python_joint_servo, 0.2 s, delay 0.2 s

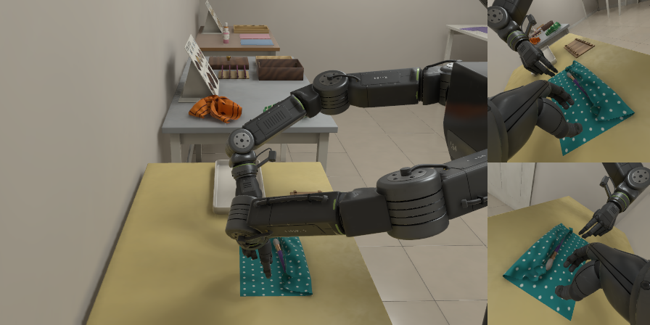R joints 84 22 -111 54 141 -64 -73, 563 -92 52, -21 -1 -98, -1 100 -1, 34, tips 13 16 105, 20 62 105, 6 63 105, -8 34 55, -18 33 50. L joints 82 25 -105 57 135 -64 -69, 559 94 52, -21 0 -98, -1 100 0, 34, tips 13 -16 105, 20 -62 105, 5 -63 105, -8 -34 55, -18 -34 49. Torso joints 690. Base. Camera 635 969 663, -3 -92 -39, -100 3 1
right.servo_j([1.464, 0.389, -1.931, 0.935, 2.465, -1.124, -1.280])
right.gripper.move(0.034)
right.move_thumb(0.013, 0.016, 0.105)
right.move_index(0.020, 0.062, 0.105)
right.move_middle(0.006, 0.063, 0.105)
right.move_ring(-0.008, 0.034, 0.055)
right.move_little(-0.018, 0.033, 0.050)
left.servo_j([1.424, 0.433, -1.827, 0.992, 2.351, -1.118, -1.212])
left.gripper.move(0.034)
left.move_thumb(0.013, -0.016, 0.105)
left.move_index(0.020, -0.062, 0.105)
left.move_middle(0.005, -0.063, 0.105)
left.move_ring(-0.008, -0.034, 0.055)
left.move_little(-0.018, -0.034, 0.049)
torso.move(0.690)
base.move(0.000, 0.000, 0.000)

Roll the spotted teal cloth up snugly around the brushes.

right.servo_j([1.391, 0.384, -1.868, 0.877, 2.369, -0.968, -1.427])
right.move_thumb(0.013, 0.015, 0.104)
right.move_index(0.021, 0.062, 0.106)
left.servo_j([1.356, 0.390, -1.780, 0.876, 2.275, -0.986, -1.376])
left.move_thumb(0.013, -0.015, 0.105)
left.move_little(-0.019, -0.034, 0.049)
